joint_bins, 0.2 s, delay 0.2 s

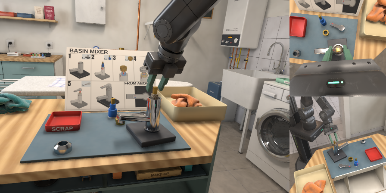R joints 13 23 106 -22 23 -146, 518 -201 180, 43 -25 -87, -49 -87 0, 34. Torso joints 469. Camera 199 318 330, 54 -79 -29, -81 -58 6

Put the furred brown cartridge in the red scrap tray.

128 128 128 128 128 129 0 128
